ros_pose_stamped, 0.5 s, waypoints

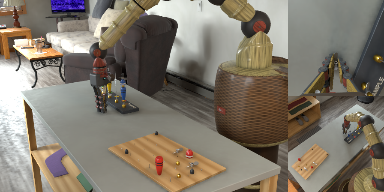R 685 -286 21, -1 0 -100, -90 -43 1, 10. Base. Camera 1149 1339 628, -37 -88 -31, -92 39 -3
pose: {position: {x: 0.6852, y: -0.2862, z: 0.0211}, orientation: {x: 0.844, y: -0.536, z: -0.004, w: 0.001}}
gripper: {position: 0.0097}
base: {forward: 0.0000, left: 0.0000, turn_left: 0.000}

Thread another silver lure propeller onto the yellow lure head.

pose: {position: {x: 0.6746, y: -0.3029, z: 0.0841}, orientation: {x: 0.831, y: -0.556, z: 0.001, w: 0.000}}
gripper: {position: 0.0000}
